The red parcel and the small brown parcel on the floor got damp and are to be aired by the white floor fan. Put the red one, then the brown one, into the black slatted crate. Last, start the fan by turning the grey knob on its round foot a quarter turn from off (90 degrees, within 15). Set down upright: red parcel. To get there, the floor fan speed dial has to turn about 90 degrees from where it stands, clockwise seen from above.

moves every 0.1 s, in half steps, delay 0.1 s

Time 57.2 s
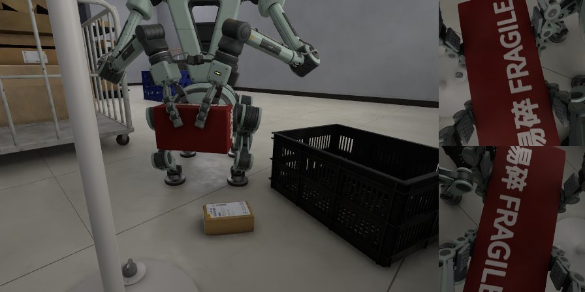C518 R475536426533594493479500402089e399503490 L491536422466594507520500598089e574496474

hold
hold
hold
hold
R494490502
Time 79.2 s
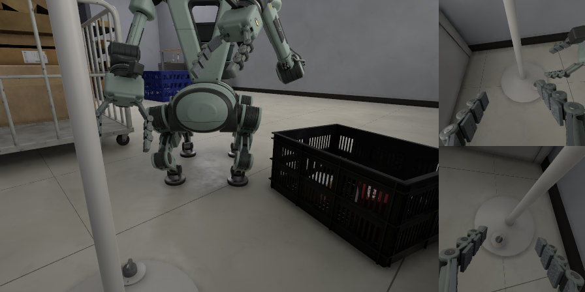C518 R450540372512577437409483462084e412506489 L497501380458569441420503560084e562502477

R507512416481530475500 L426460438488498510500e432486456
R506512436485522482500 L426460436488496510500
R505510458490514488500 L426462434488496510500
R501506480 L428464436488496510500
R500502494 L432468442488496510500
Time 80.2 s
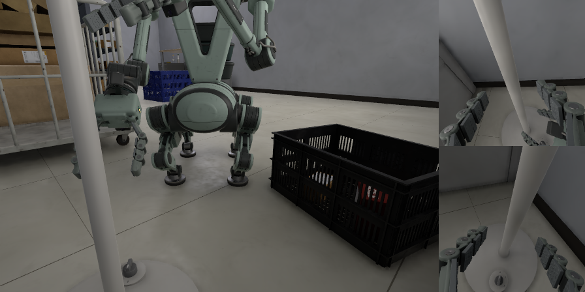C518 R452543351509564424401500488084e426505480 L463483350452551429417500556084e533491457

hold
hold
hold
hold
L502502500
hold
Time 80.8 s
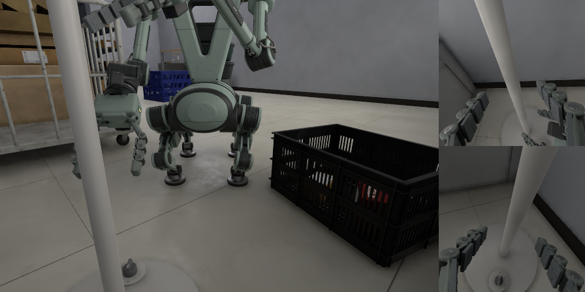C518 R452543351509564424401500488084e426505480 L463484350451550429417500556084e533492458

hold
hold
R501512484 L492510486
R503526468500502500500 L481520471
R505536458 L473528459
R506540450 L468530453
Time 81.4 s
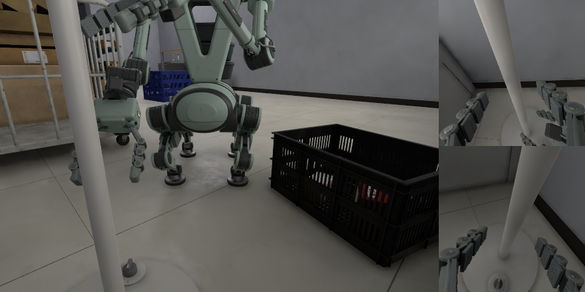C518 R452546347509564424401500489084e427503477 L461486347451551429417500556084e532490457

R506542448 L466532453
R506538452 L468530455
R503530462 L475524463
R503522474 L483516475
R502510486 L492506486
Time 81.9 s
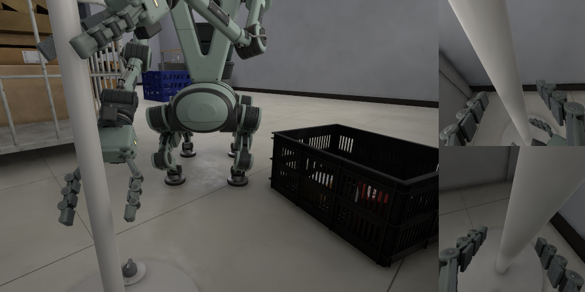C518 R454557334508564424401500489084e434491461 L453495335451551429417500556084e524482450

R502502496 L498502496
hold
R500500500500500500460 L500500500500498500460
R500500500500500500460 L500500500500498500460
R500500500500500500460 L500500500500500500460
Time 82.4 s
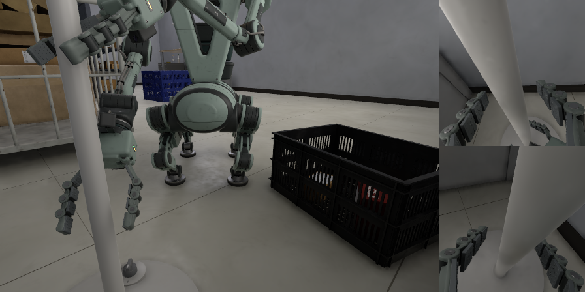C518 R454559333508564424401500489084e436488457 L451496333452550428417500556084e522481450

hold
L500500500500500500460
R500500500500500500460 L500500500500500500460
R500500500500500500460 L500500500500500500460
R500500500500500500460 L500500500500500500460
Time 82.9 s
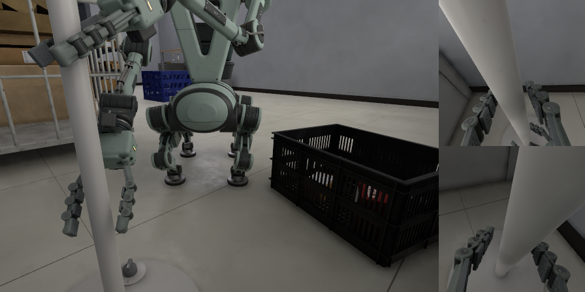C518 R454559333508564424401500489057e436488457 L451496333452550428417500556042e522481450

R500500500500500500460 L502500498500500500469
R502500500500500500468
hold
hold
R500500506 L502500502
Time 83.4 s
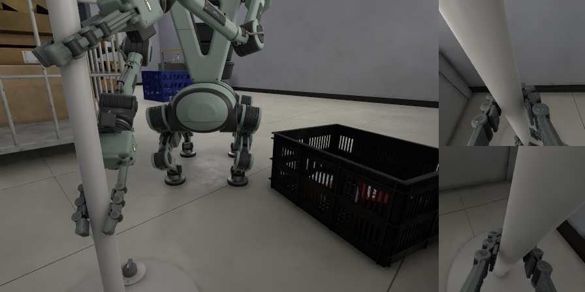C518 R454559333508564424401500489031e436488457 L451496333452550428417500556029e522481450

R500500512 L502500506
R499500522 L500500512
R497502532 L499500516
R495504540 L499502518
R495504540 L499502518
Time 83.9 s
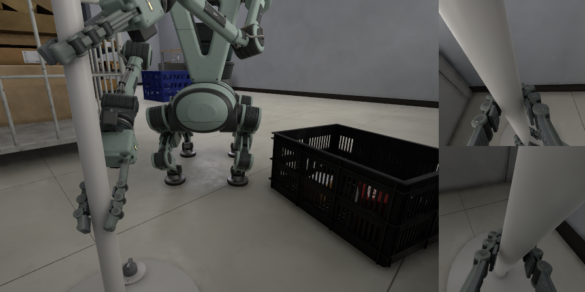C518 R454558334509563423401500489031e434492461 L451495336452550428417501556029e523483451

R495500534502500500500 L499498520
R495502536 L499500520
R495502534 L499500518
R497502530 L498500514
R497502524 L500500508
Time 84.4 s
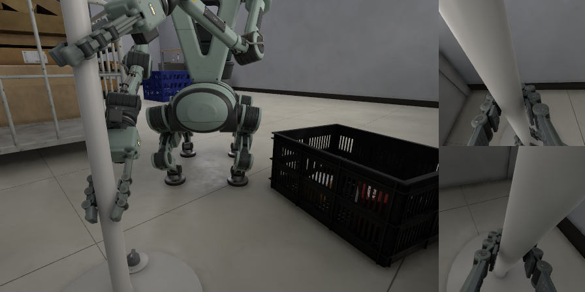C518 R453558341509563423401500489031e432499470 L450496342452551428417500556029e524487455

L500498504
hold
R498502510
R498502506
R498500502 L500498502
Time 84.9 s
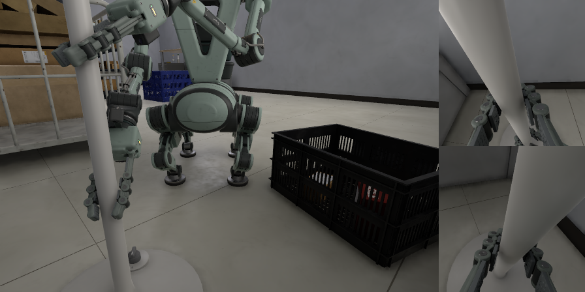C518 R453558343509563423401500489031e431500471 L450496343452551428417500556029e524488456

hold
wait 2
R500500502502500500540 L500498502498500500540
L500498502498500500540
L500498502500502500540
L500498502500502500540
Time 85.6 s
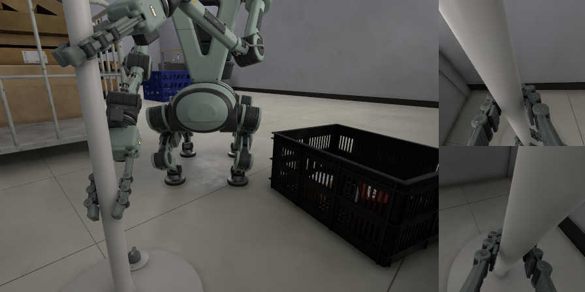C518 R453558343509564424401500489031e431500471 L450496343452550428417500555029e524488456

L500500502500500500536
hold
L500500500
hold
R498500502 L502498502
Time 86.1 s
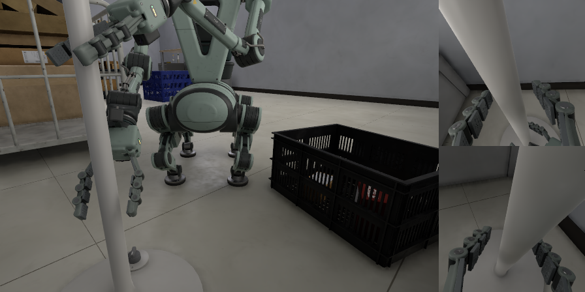C518 R453558343509564424401500489072e431500471 L450496343452550428417500556072e524489456

R497494518 L511496516
R495488538 L523492533
R492490562502500500500 L536488553
R492496572506500500500 L544486561
R496500548e473516539 L529490539
